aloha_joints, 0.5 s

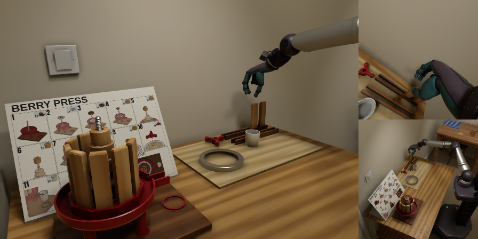R joints 68 70 62 56 -49 34 -12, 653 -442 198, 16 -3 -99, 96 -23 17, 27, tips 14 26 125, 23 67 125, 6 68 126, -10 40 66, -21 39 59. Torso joints 695. Base. Camera 187 526 402, 64 -71 -29, -75 -66 -3
[1.194, 1.228, 1.085, 0.985, -0.849, 0.585, -0.208, 0.28, 0.014, 0.026, 0.125, 0.023, 0.067, 0.125, 0.006, 0.068, 0.126, -0.010, 0.040, 0.066, -0.021, 0.039, 0.059, 0.695, 0.000, 0.000, 0.000]

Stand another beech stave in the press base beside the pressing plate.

[1.125, 1.347, 1.074, 0.739, -0.842, 0.617, -0.278, 0.27, 0.014, 0.026, 0.125, 0.023, 0.067, 0.125, 0.006, 0.068, 0.126, -0.010, 0.040, 0.066, -0.021, 0.039, 0.060, 0.695, 0.000, 0.000, 0.000]
